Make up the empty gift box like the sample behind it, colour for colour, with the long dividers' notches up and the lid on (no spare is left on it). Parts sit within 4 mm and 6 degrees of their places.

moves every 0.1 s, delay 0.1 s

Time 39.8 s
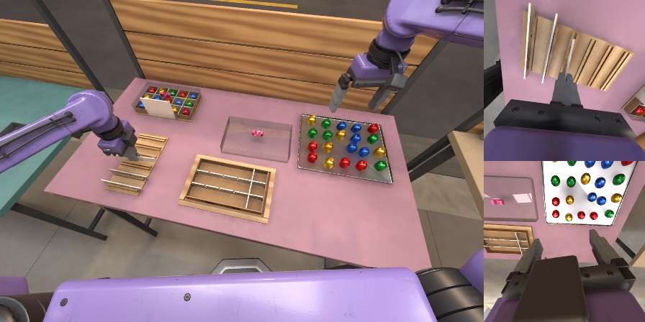C558 R570592349500600500600500503094e606526274 L414635339501600501503499600002e370571268 E498558

L545494489500477499500
L546496489500477499500
L547497489501477498500
L546499489501477498500
L546499489501477498500e513496520
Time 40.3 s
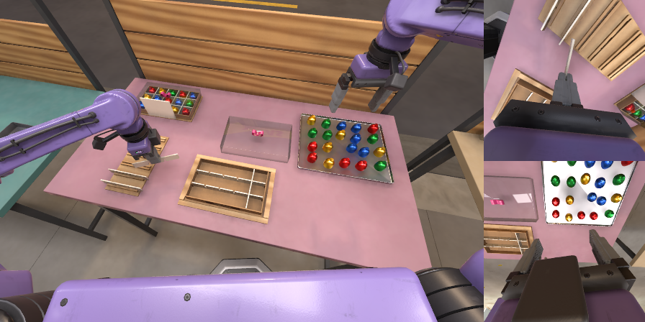C558 R570592349500600500600500503094e606526274 L435633334501600502468498595002e375569275 E498558

L546500489500477499500e517497524
L546500489500478499500
L546500489500478499500
L546500489501477498500
L546500489501477498500e525492525
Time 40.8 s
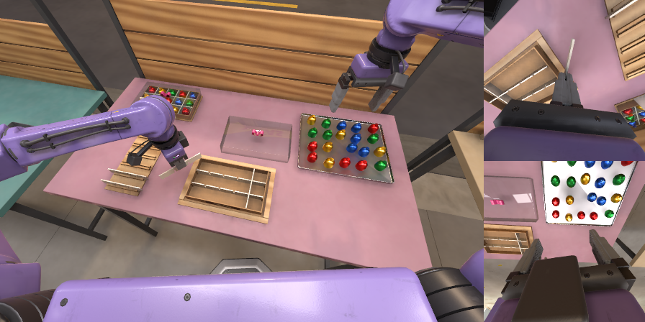C558 R570592349500600500600500503094e606526274 L455633329502600504438498578002e384565287 E498558

L546500489501477498500e528493525
L546501489500477499500e532493526
L546502489500477499500e534493525
L545503489501477498500
L545505490501478498500
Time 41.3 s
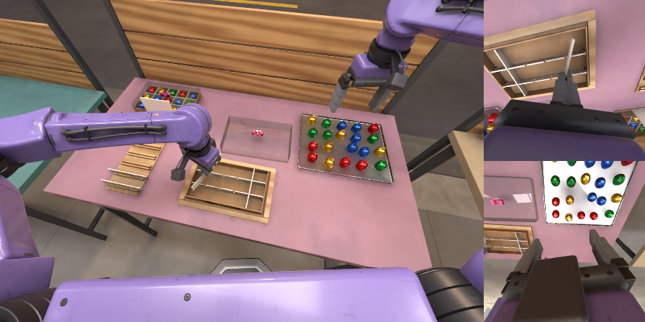C558 R570592349500600500600500503094e606526274 L476633324501600505414499551002e398562298 E498558

L542510490501478498500
L538513491501480499500e537499517
L527516493501486499500
L516515496500492499500
L506510498
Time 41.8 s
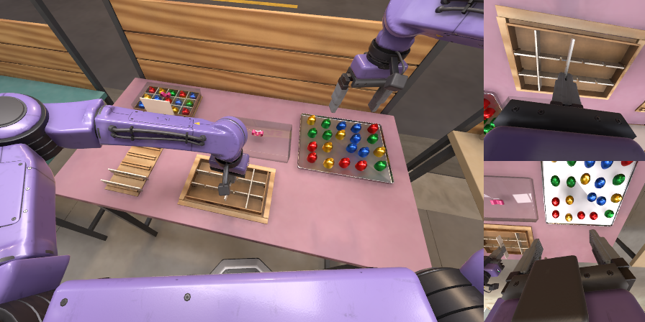C558 R570592349500600500600500503094e605526274 L492639320501600507403499524002e412562305 E498558

hold
hold
hold
hold
L500503500
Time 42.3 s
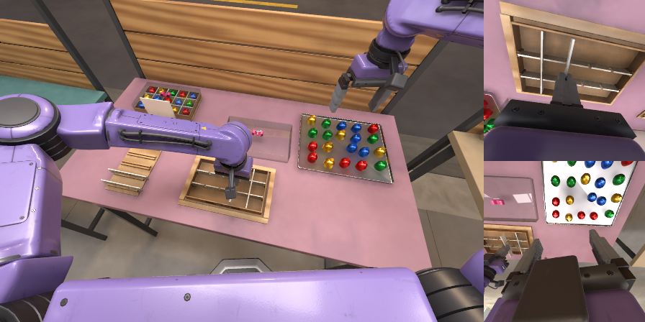C558 R570592349500600500600500503094e606526274 L493640320502600507403500523002e413562305 E498558

L500505500500499500500
L499507499
L499507498
L499507498499500500500
L500507499498500500500
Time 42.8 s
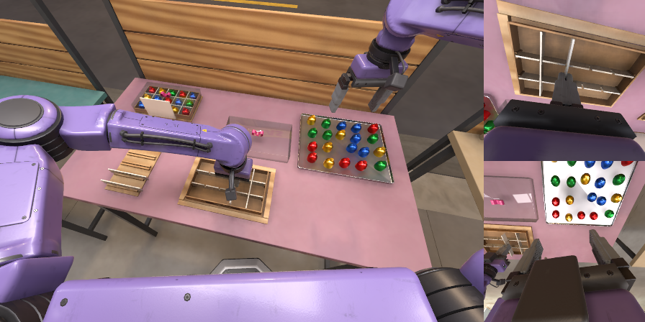C558 R570592349500600500600500503094e606526274 L493643320501600507402500522002e413563305 E498558

L500509500496500501500
L501512501495500501500e503510502
L501512501496501501500e503511502
L500511501
L500507501499500500500
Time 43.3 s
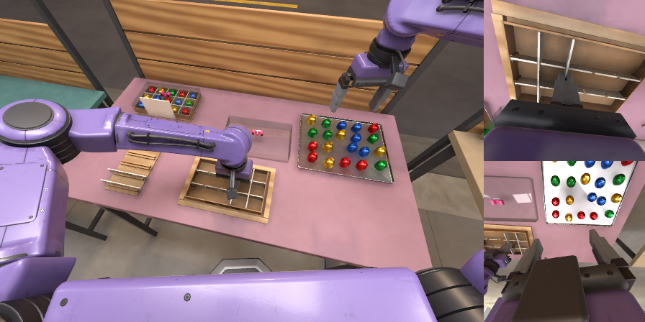C558 R570592349500600500600500503094e606526274 L493647320500600501402500522002e414566306 E498558

hold
hold
hold
hold
L500502500500500500515
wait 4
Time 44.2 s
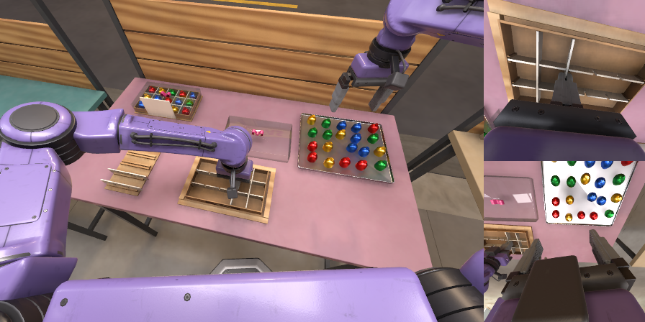C558 R570592349500600500600500503094e606526274 L493648320500600500402500522002e415567306 E498558

hold
hold
hold
L499492499
L497480500500502500500
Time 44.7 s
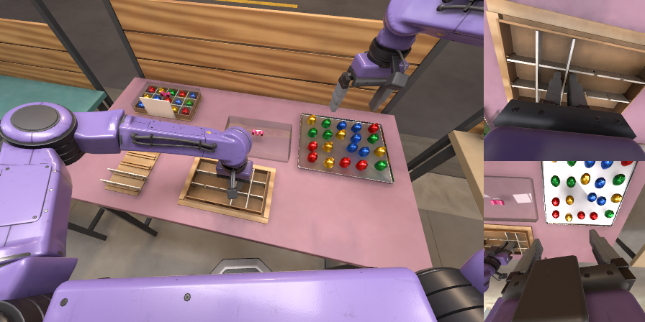C558 R570592349500600500600500503094e606526274 L493648320500600500402500522017e415567306 E498558

L490472501500506500500e486485494
L478471503500513500500e476489490
L467476503500519500500e465495485
L458483505500522501500e462499482
L455489505500523501500e460503479
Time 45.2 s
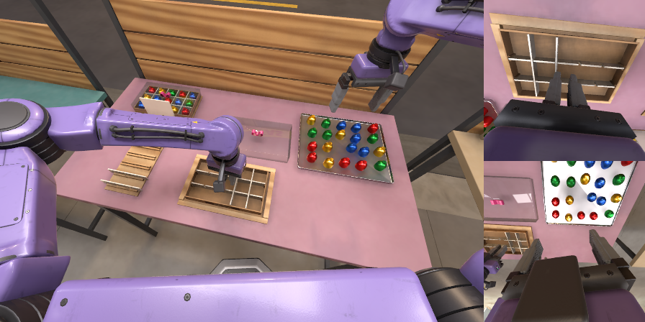C558 R570592349500600500600500503094e606526274 L485638321501600500408501538017e403563301 E498558

L454494505500523501500e461506477
L454496505500523500500
L454498505500523501500
L454499505499522501500
L453500505499522501500e469509471
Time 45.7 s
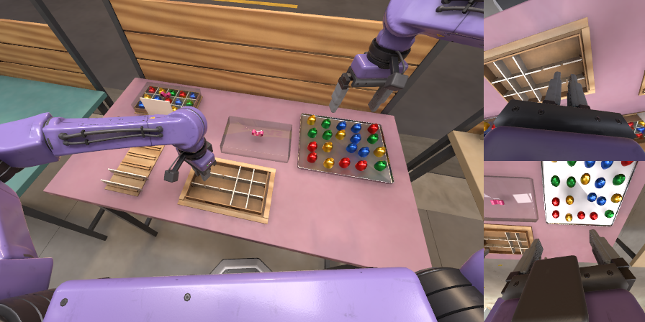C558 R570592349500600500600500503094e606526274 L465635324501600501427500568017e387565290 E498558

L453501505500522501500
L454501505500522500500
L454500505500523500500
L454500506500523501500
L454500505500523501500
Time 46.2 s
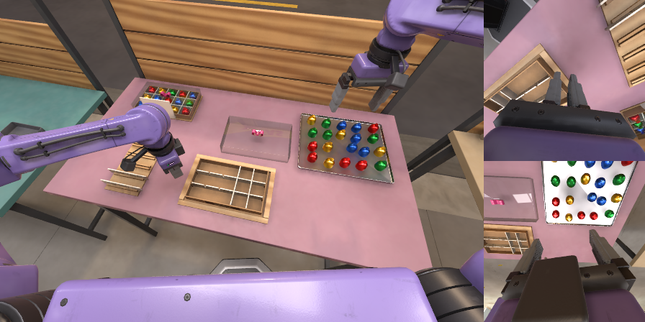C558 R570592349500600500600500503094e606526274 L444635326501600500454500589017e375569276 E498558

L454500505500522501500
L454500505500522500500e485507472
L454501505500522500500e488507474
L454503505500522501500e490505477
L454504505500523501500e491503479
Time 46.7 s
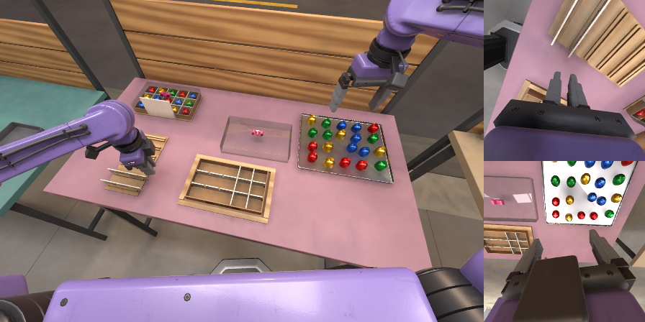C558 R570592349500600500600500503094e606526274 L423635328501600500487500599017e369571264 E498558

L455507506500522501500e494503480
L457510505500522500500e495504483
L465513504500518500500e497505486
L476515503500512500500
L487513502
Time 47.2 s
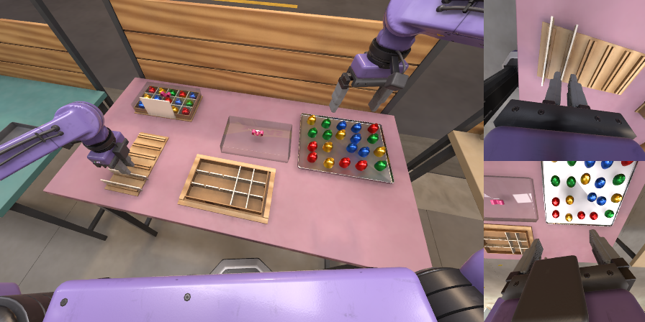C558 R570592349500600500600500503094e606526274 L405640331500600500519500598017e366573257 E498558

hold
hold
L500500500
hold
hold
L500507500
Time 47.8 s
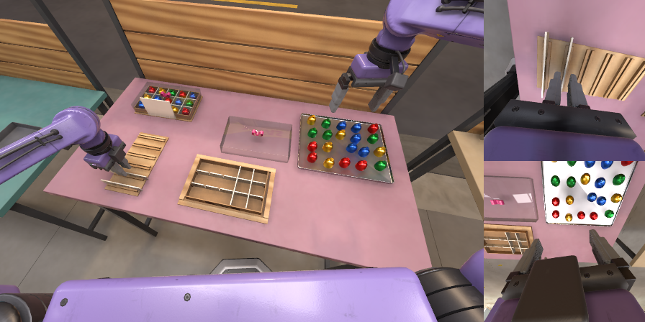C558 R570592349500600500600500503094e606526274 L403642331500600500522500598017e366573257 E498558

L500514500
L500517499
L500514500501501501500
L500508499
hold
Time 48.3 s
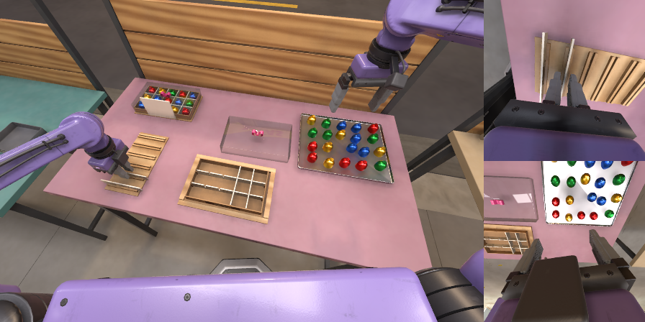C558 R570592349500600500600500503094e606526274 L403648331500600500522500597017e367574257 E498558

hold
L500500500
L500500500500500500483
hold
hold
